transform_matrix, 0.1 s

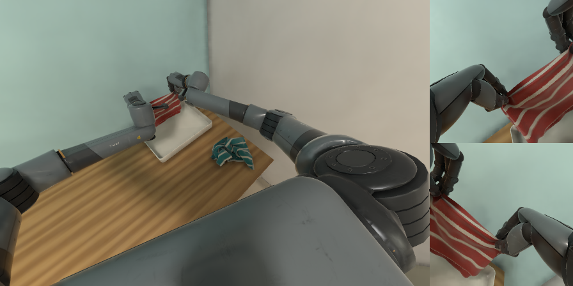R 774 -61 1003, 43 22 -88, 78 41 48, 0, tips 16 35 123, 24 48 124, 6 51 125, -13 48 121. L 714 107 1005, 47 13 -88, -85 -23 -48, 0, tips 18 -37 124, 24 -53 125, 6 -52 126, -13 -48 121. Base. Head -22 58. Camera 114 -26 1487, 49 -20 -85, -38 -93 0
right matrix: -0.464 0.777 0.426 0.774 0.886 0.408 0.221 -0.061 -0.002 0.480 -0.878 1.003; gripper: 0.000; thumb: 0.016 0.035 0.123; index: 0.024 0.048 0.124; middle: 0.006 0.051 0.125; ring: -0.013 0.048 0.121
left matrix: 0.260 -0.846 0.466 0.714 -0.966 -0.225 0.129 0.107 -0.004 -0.484 -0.875 1.005; gripper: 0.000; thumb: 0.018 -0.037 0.124; index: 0.024 -0.053 0.125; middle: 0.006 -0.052 0.126; ring: -0.013 -0.048 0.121
base: 0.000 0.000 0.000
head: -0.385 1.011

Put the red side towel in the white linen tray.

right matrix: -0.464 0.753 0.466 0.790 0.886 0.396 0.242 -0.057 -0.002 0.525 -0.851 0.995; thumb: 0.023 0.073 0.103; index: 0.022 0.025 0.111; middle: 0.006 0.037 0.117; ring: -0.012 0.047 0.121
left matrix: 0.259 -0.822 0.507 0.728 -0.966 -0.219 0.139 0.112 -0.003 -0.526 -0.850 0.996; thumb: 0.023 -0.077 0.101; index: 0.022 -0.028 0.112; middle: 0.006 -0.036 0.117
head: -0.383 1.011
